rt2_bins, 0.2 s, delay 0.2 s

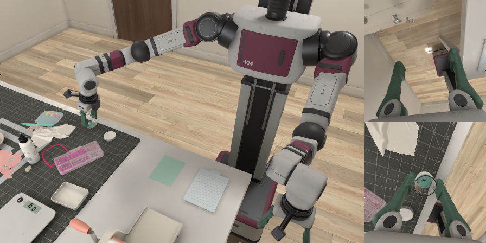R 387 -608 796, 2 -22 -97, -100 -7 0, 43. L 562 212 867, 0 0 -100, 0 -100 0, 100. Camera 988 136 1563, -66 -34 -67, -45 89 0

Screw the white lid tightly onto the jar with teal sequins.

0 128 128 128 128 128 128 76 128 128 128 128 128 128 0
